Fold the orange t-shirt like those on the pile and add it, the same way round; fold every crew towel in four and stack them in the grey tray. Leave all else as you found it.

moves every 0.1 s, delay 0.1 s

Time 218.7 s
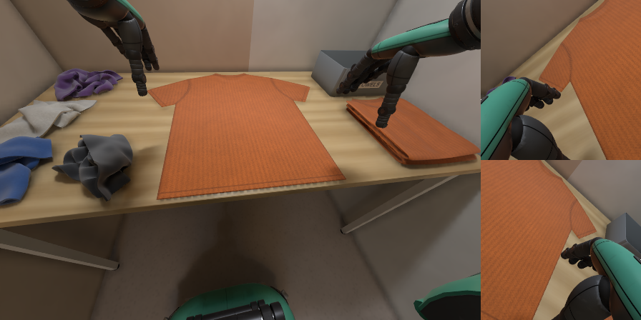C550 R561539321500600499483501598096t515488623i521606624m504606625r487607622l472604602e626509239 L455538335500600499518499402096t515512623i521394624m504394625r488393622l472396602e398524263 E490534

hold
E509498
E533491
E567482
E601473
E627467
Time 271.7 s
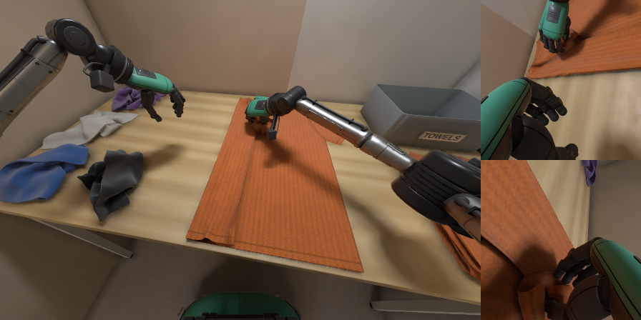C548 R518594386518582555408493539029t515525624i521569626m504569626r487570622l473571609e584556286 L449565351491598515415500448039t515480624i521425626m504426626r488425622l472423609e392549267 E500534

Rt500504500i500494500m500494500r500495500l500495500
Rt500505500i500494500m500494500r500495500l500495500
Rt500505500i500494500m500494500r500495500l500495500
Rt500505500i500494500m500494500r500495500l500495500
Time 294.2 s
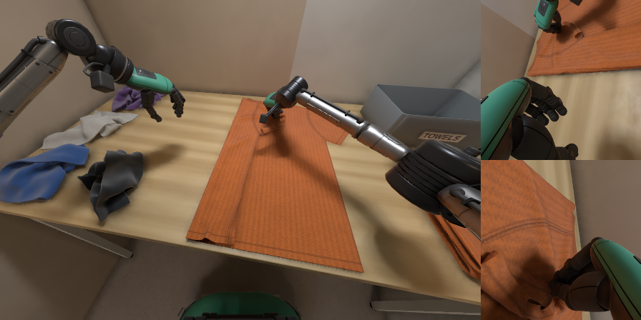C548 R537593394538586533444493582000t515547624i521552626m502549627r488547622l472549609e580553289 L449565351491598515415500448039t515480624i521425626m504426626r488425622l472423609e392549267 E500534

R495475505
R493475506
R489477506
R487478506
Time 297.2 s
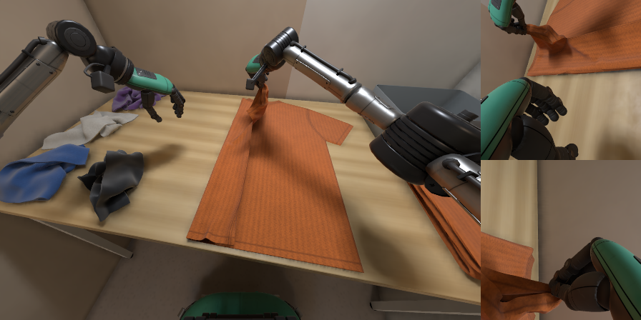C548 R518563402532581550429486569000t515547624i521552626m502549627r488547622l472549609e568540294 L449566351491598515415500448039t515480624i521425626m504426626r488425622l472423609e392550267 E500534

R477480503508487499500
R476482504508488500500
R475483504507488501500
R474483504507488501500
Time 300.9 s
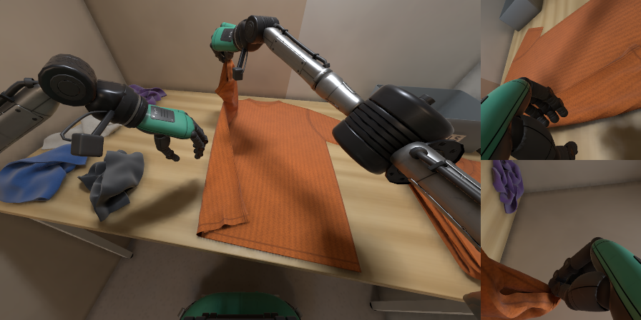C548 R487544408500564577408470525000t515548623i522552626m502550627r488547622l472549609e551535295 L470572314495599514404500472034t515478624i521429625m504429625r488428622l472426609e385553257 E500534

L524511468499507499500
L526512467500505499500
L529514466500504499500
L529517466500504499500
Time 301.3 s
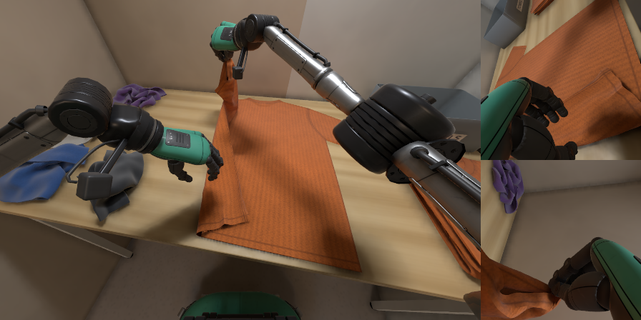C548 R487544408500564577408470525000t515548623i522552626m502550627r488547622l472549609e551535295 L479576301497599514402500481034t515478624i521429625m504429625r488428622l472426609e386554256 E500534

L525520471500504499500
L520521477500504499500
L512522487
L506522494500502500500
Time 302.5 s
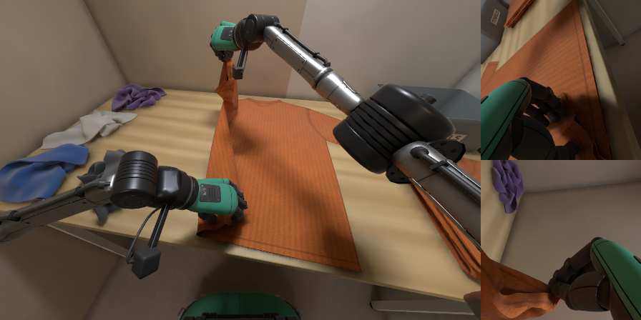C548 R487544408500564577408470525000t515548623i522552626m502550627r488547622l472549609e551535295 L491595288500599514401501488034t515478624i521429625m504429625r488428622l472426609e389564255 E500534

Lt501485497i499507499m500504499l500504500
Lt502474491i499514496m500509498r500503500l500503500
Lt504464483i499521492m500513496r500504500l500504500
Li500518493m500511496r500504500l500504500
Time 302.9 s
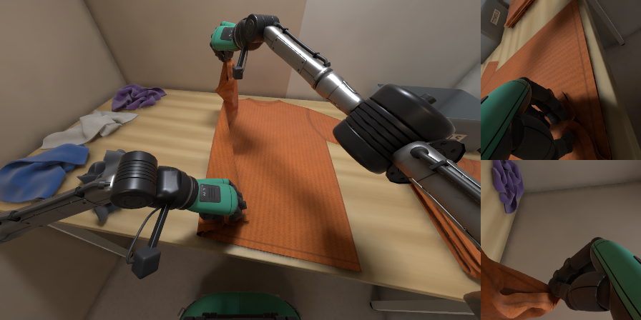C548 R487544408500564577408470525000t515548623i522552626m502550627r488547622l472549609e551535295 L491595288500599514401501488018t516466622i521434625m504432624r488433622l472431609e389564255 E500534

Lt503479489i500516495m500508498r500504500l500504500
Lt503479488i499517494m500507498r500504500l500504500
Lt503478488i499519493m500508498r500504500l500504500
Lt503476487i499521492m501509498r500505500l500504500
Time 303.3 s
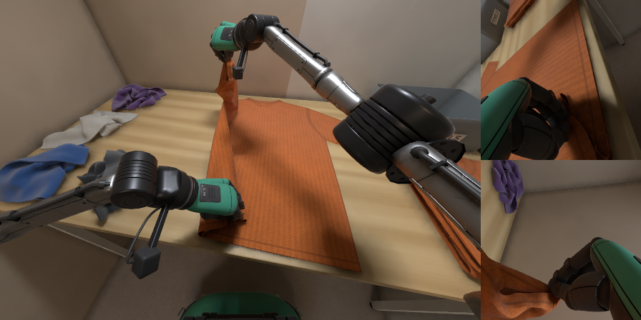C548 R487544408500564577408470525000t515548623i522552626m502550627r488547622l472549609e551535295 L491595288500599514401501488000t517453618i521439624m504440623r488439622l472437609e389564255 E500534

Lt503476486m501509497l500503500
Lt503476485i497523491m501510496r500503500l500503500
Lt503475485i496524490m500511496r500503500l500503500
hold
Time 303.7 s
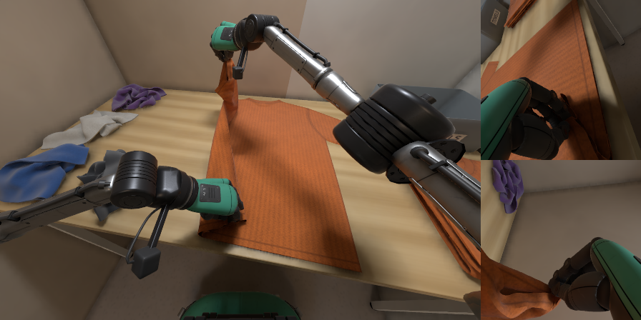C548 R487544408500564577408470525000t515548623i522552626m502550627r488547622l472549609e551535295 L491595288500599514401501488000t518452619i524440625m505441624r488443622l472441609e389564255 E500534

Ll500502500
Lt505475485i500526489m501511495r500502500l500502500
L500500500t506474485
hold
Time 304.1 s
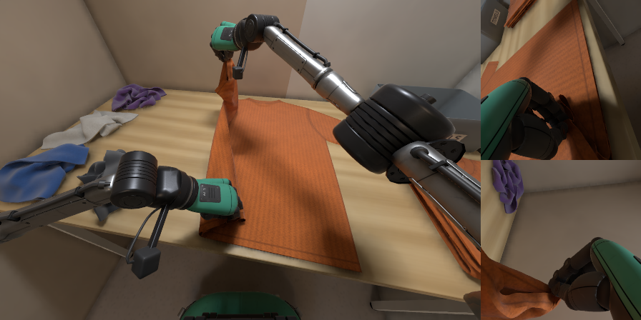C548 R487544408500564577408470525000t515548623i522552626m502550627r488547622l472549609e551535295 L491595288500599514401501488000t515451619i520439626m504443625r488446622l472444609e389564255 E500534

Lt505474484m500512495r500501500l500501500
Lt505474483i499527488
Li499528488r500501500l500501500
Lt505473483
Lm501511494l500501500
Lr500501500
hold
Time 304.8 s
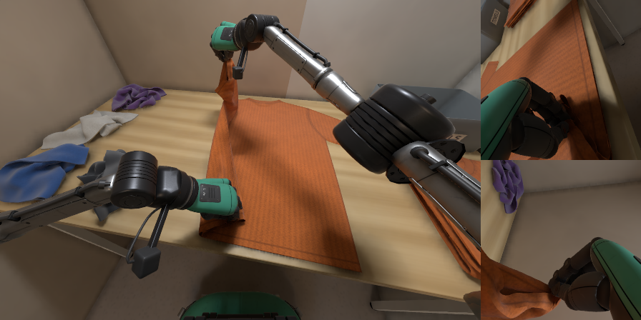C548 R487544408500564577408470525000t515548623i522552626m502550627r488547622l472549609e551535295 L491595288500599514401501488000t516451619i521439626m504444625r488448622l472446609e389564255 E500534

R501500499 L500499499
R504501498499501499500 L499497499
R509502497499503499500 L497495499
R513503497498504499500 L496493498
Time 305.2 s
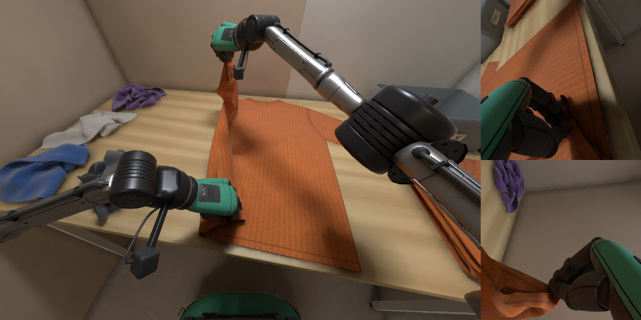C548 R488544407501565576408471526000t515548623i522552626m502550627r488547622l472549609e552535295 L491594288500599514401502488000t516451620i521439626m505445625r488449622l472447609e389563255 E500534

R515505496498505499500e517500500 L496492498m500511495
R515505495497505499500e517500500 L496492498
R515504495497506499500 L497494499i499528487
R515505496497506499500 L498496500t504472482l500501500
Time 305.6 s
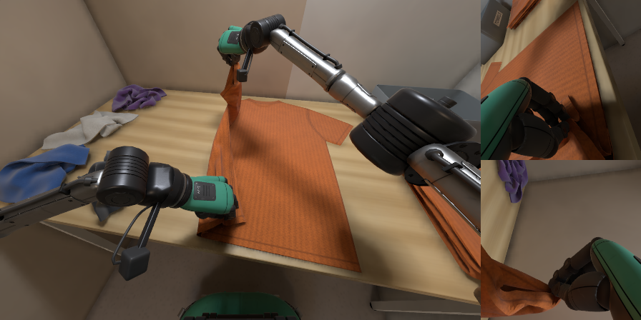C548 R494547406507567574410473533000t515548623i522552626m502550627r488547622l472549609e558536295 L489592287500599514401502488000t517451620i521439626m505447624r488449622l472447609e387561254 E500534

R511502497
hold
L500500499
R500500500
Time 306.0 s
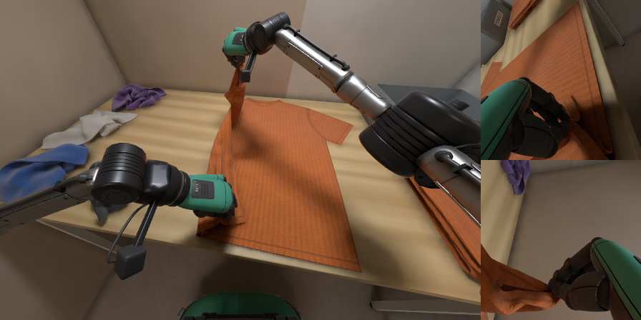C548 R498548404511568572411474537000t515548623i522552626m502550627r488547622l472549609e562537295 L489591287500599514401501488000t516451620i520439626m505447624r488449622l472447609e387561254 E500534

hold
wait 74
R502500499500501500500 L499499499499501500500
R504501498 L499499499499502500500
R507503497499501499500 L497497499499504500500
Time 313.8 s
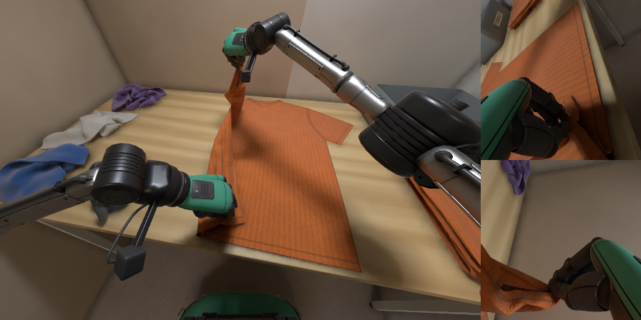C548 R498548404511568572411474538000t515548623i522552626m502550627r488547622l472549609e563537295 L489591287500599514401501488000t516451620i520439626m505447624r488449622l472447609e387561254 E500534

R510504496498502499500 L496496498499505500500
R515506495498503499500 L493495497498507500500
R519507494497503499500 L492495496497509500500
R523510493497503499500 L492495495496511500500
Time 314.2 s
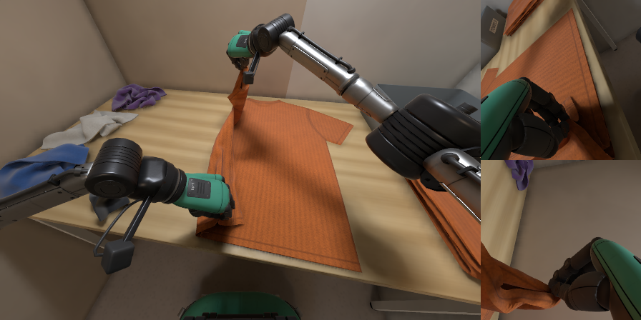C548 R501549403513569571412476540000t515548623i522552626m502550627r488547622l472549609e566538294 L487590286501599512400501494000t516451620i520439626m505447624r488449622l472447609e386559253 E500534

R525511493497504499500 L492495495496512500500
R526515494496505499500 L492495495496513500500
R525514495496505499500 L493496495496513500500i499529487
R526516495496504499500t506538475 L494498495496511500500r500501500
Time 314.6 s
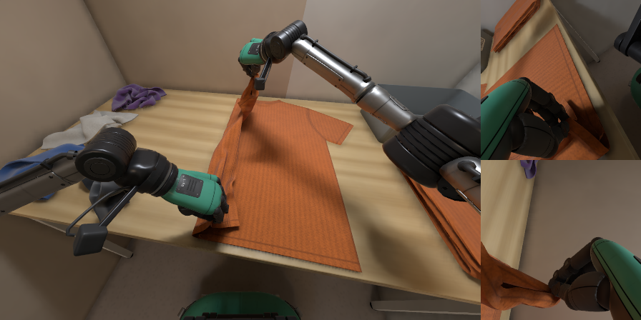C548 R512555400519572567414479547000t515548623i522552626m502550627r488547622l472549609e574541293 L484588284502600507401502512000t517451620i520439626m505448623r488449622l472447609e385557253 E500534

R526516496496504499500 L496499495497508501500
R526517497495504499500e514502494 L497501495498506501500l500501500
R525518497495504500500 L498502495498504501500t505475484
R526519497496503500500 L497503495498503501500m500504498r500501500
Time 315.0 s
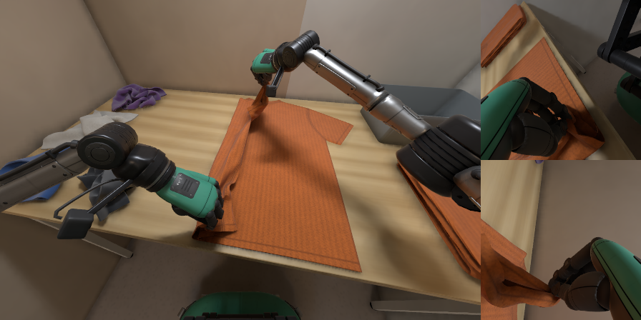C548 R523562398523576561417483553000t515548623i522552626m502550627r488547622l472549609e581543290 L482587282503600502403502524000t516448618i523441626m505452621r488450622l472448609e385558253 E500534

R524521497496503500500 L498503496499503500500
R523521498496503499500 L499503498499504500500i496528487
R522522498495504499500 L499503498499503501500
R520522499496504500500i496474487 L500504499499502501500
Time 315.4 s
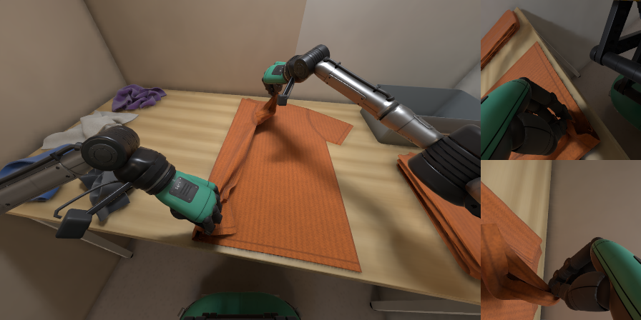C548 R532569398526579556419486557000t515548623i522552626m502550627r488547622l472549609e585546288 L481588280502600500404502528000t516447618i523441626m504452621r488451622l472448609e385558253 E500534

R519523499496503500500 L500504499
R518525499497503499500 L501505499t505475483
R516525500497503499500 L501506499
R512524500497502500500 L502506499
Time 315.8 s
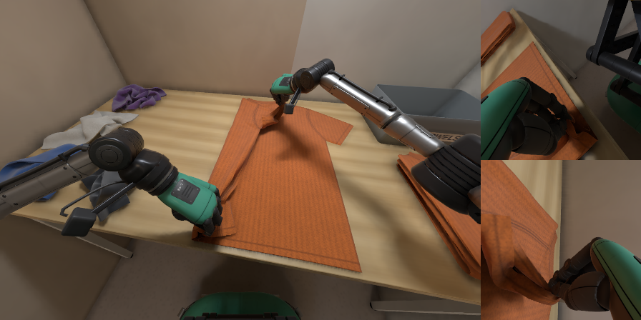C548 R541579397529582550422490561000t515548623i522553626m502550627r488547622l472549609e588549286 L481590280502600499405502531000t515447619i523441626m504452621r488451622l472448609e386559253 E500534

R510521500498502500500 L501506500
R508517500 L501505500
R506514500499501499500 L501504500
R504509501 L501502500
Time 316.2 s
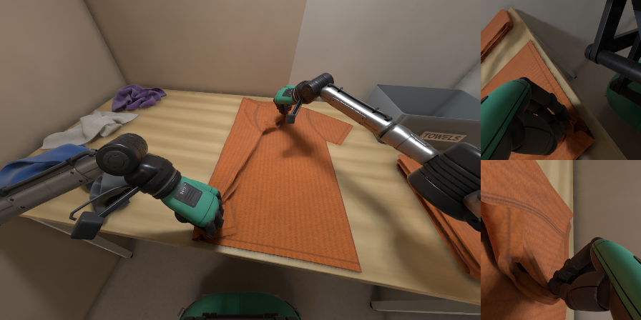C548 R546589397531583546424493564000t515548623i522552626m502550627r488547622l472549609e588552285 L481593280501600499405502531000t515447618i523441626m504452621r488451622l472448609e386560253 E500534

R502506500 L501501500
R501502500499500500500
hold
hold
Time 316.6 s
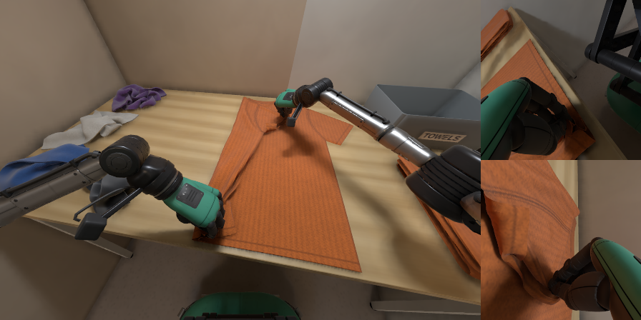C548 R547592397532583545424494565000t515548623i522552626m502550627r488547622l472549609e588553285 L482594280502600499405502531000t515447618i523441626m504452621r488451622l472448609e386561253 E500534

hold
R500500500
hold
R499499500
R497497500501500500500
R495494500 L499499500
R493492500502499500500 L499498501
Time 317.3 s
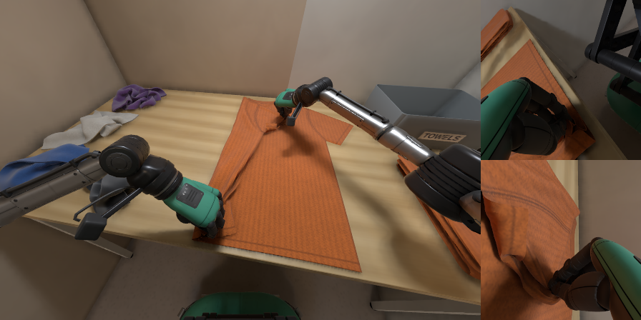C548 R547592397532584545424494565000t515548623i522552626m502550627r488547622l472549609e587553286 L482594280502600499405502531000t515447618i523441626m504452621r488451622l472448609e386561253 E500534

R489488501502498500500e499494502 L498497501
R487486501502498500500 L498496501
R484483501503498500500 L498495501
R481482501504497501500 L498495502
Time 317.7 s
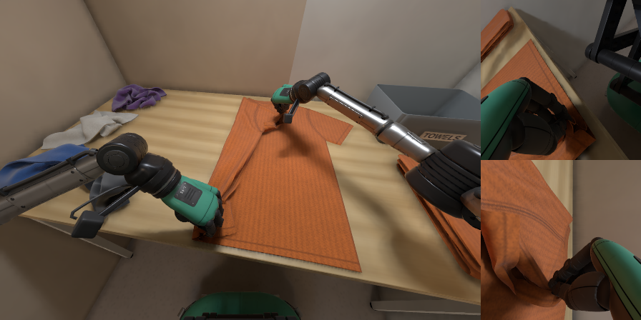C548 R543588398531582548423492563000t515548623i522552626m502550627r488547622l472549609e587551286 L481593280502600499405502531000t515447618i523441626m504452621r488451622l472448609e386560253 E500534

R478479502504496501500 L498495502
R475478502504496501500 L497495502
R472477503505496500500 L497494501
R470477503506496500500 L497494501
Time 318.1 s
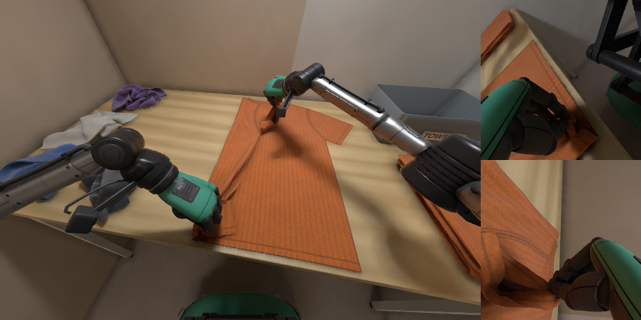C548 R534579398527580554420488559000t515548623i522552626m502550627r488547622l472549609e584549288 L480591281502600499405502531000t515447618i523441626m504452621r488451622l472448609e386559253 E500534

R468477503506495501500 L497495501
R467479503506495501500 L497495502
R466481504506494501500 L497495502
R463482504505493501500 L496496501
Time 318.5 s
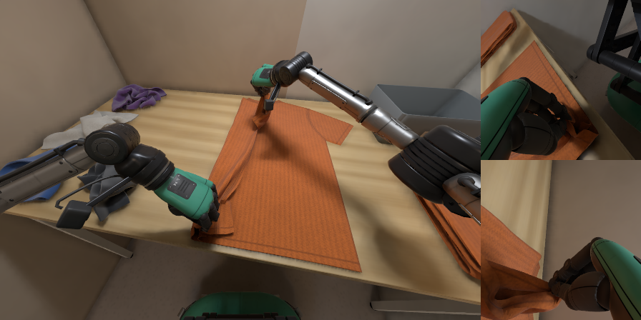C548 R521570400523575562416483552000t515548623i522552626m502550627r488547622l472549609e578547291 L479589282502600499405502531000t515447618i523441626m504452621r488451622l472448609e385558253 E500534

R460483505505492502500e477491507 L496497500
R457483506505492502500 L496498500
R458485506506492502500 L497498500
R460487505506492502500 L497498500
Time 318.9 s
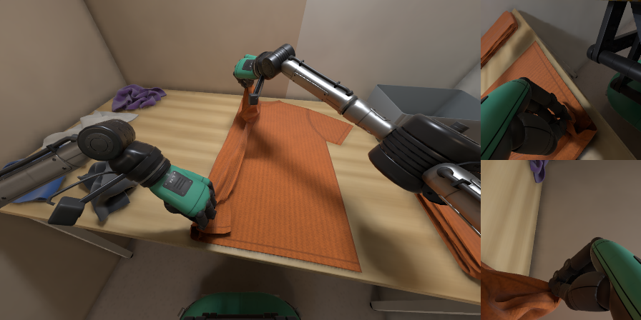C548 R504563403515571569412478542000t515548623i522552626m502550627r488547622l472549609e568544294 L477587282502600499405502531000t515447618i523441626m504452621r488451622l472448609e384557253 E500534

R467489505506492502500 L497498500
R474491504505492502500
R485495502503495502500 L499499500
R496498500
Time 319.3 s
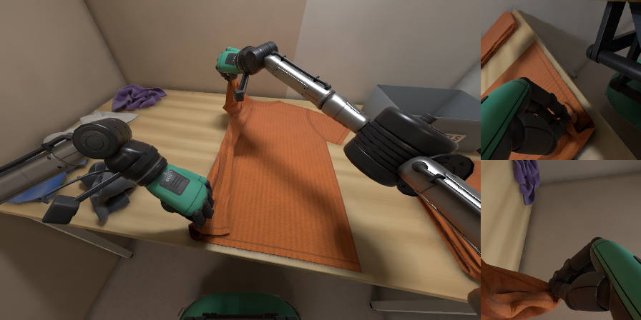C548 R490559405505566575408473530000t515548623i522553626m502550627r488547622l472549609e558542295 L476587283502600499405502531000t515447618i523441626m504452621r488451622l472448609e384557252 E500534

R510501498498503500500 L500500500
R521504497496506498500 L501501499
R530506496495508498500 L502502499
R535508494495508498500 L503502498
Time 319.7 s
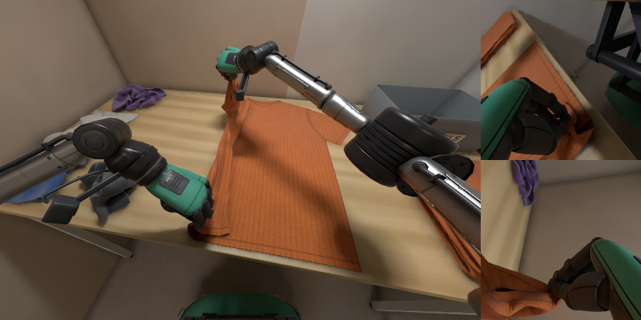C548 R491559405505567574409473531000t515548623i522553626m502550627r488547622l472549609e560542295 L476587283502600499405502531000t515447618i523441626m504452621r488451622l472448609e384557252 E500534

R539510494495508498500 L503502498
R539511494495508498500e527502495 L502503498
R536512495495508498500e523500495 L502503499
R531513495495508498500 L502503499
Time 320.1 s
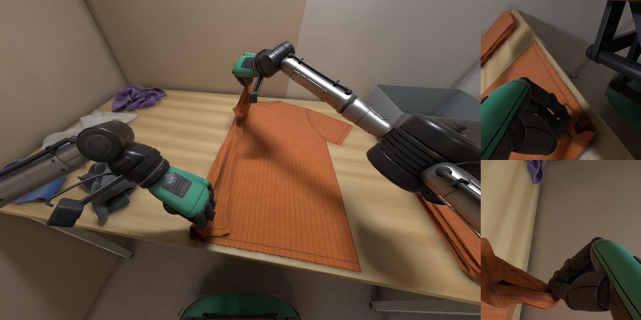C548 R508563402516572567413478544000t515548623i522553626m502550627r488547622l472549609e571544293 L477588282501600499405502531000t515447618i523441626m504452621r488451622l472448609e384557252 E500534

R527516496494507499500 L502504499
R524518497494505499500 L501504499
R522521498494505499500 L501504499
R520524498494505499500 L501504499
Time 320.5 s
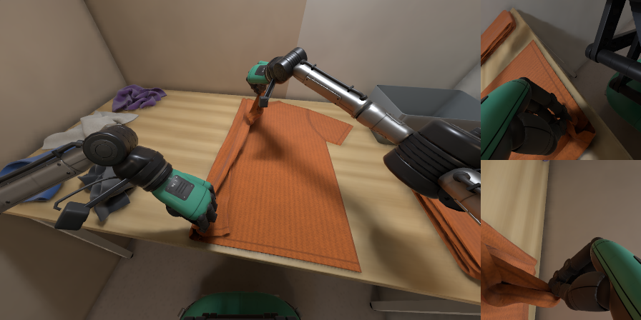C548 R520570400524576560417484554000t515548623i522553626m502550627r488547622l472549609e577546291 L478590282502600499405502531000t515447618i523441626m504452621r488451622l472448609e385558252 E500534

R519526498494504499500 L501505499
R516525498495504499500 L501504499
R513524498496504499500 L501504499
R511521499496503500500 L501503499
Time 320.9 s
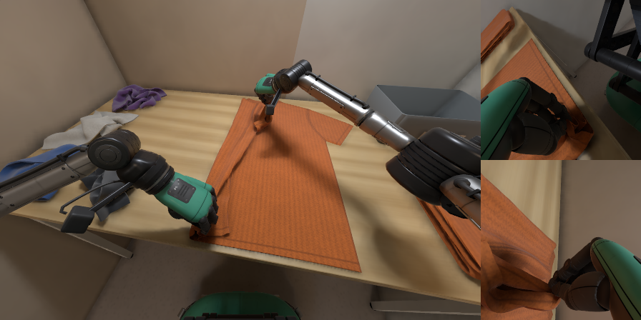C548 R528581399528580552421489560000t515548623i522553626m502550627r488547622l472549609e579549290 L478592282502600499405502531000t515447618i523441626m504452621r488451622l472448609e385559252 E500534

R509519499497502500500 L501503500
R507517499497502500500 L501503500
R506514499498502500500 L501503500
R504510499498502500500 L500502499
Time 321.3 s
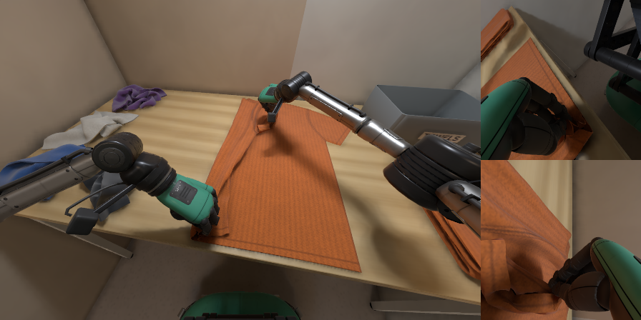C548 R531588399530582548423492563000t515548623i522553626m502550627r488547622l472549609e579551289 L479593281502600499405502531000t515447618i523441626m504452621r488451622l472448609e385559252 E500534

R503507499 L500501499
R502504500
R501502500
hold
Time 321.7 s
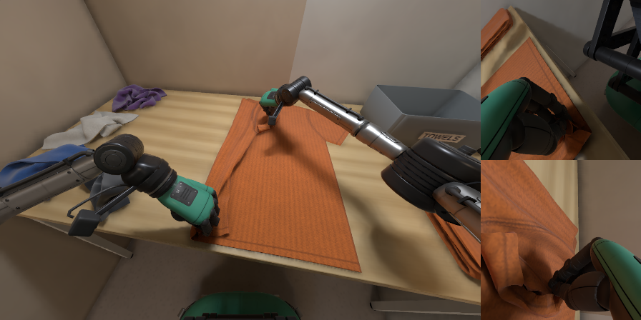C548 R533592399531584545424494565000t515548623i522553626m502550627r488547622l472549609e578552289 L479594281502600499405502531000t515447618i523441626m504452621r488451622l472448609e385559252 E500534

hold
hold
R504500499 L502500499
R509500498 L504500499
R514501498 L506501498
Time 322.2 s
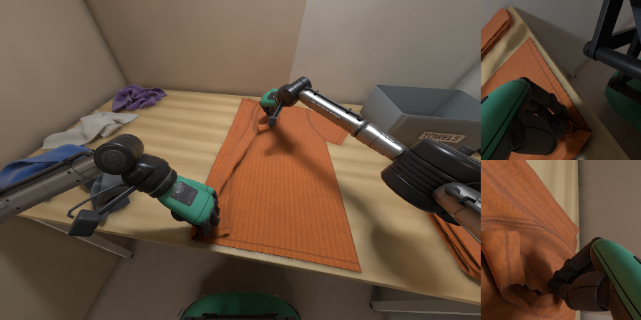C548 R534593399531584545424494565000t515548623i522553626m502550627r488547622l472549609e579553289 L479594281502600499405502531000t515447618i523441626m504452621r488451622l472448609e385560252 E500534

R516501498 L507501498
R515501498 L506501498e502500505
R512501498e509498497 L505500498
hold
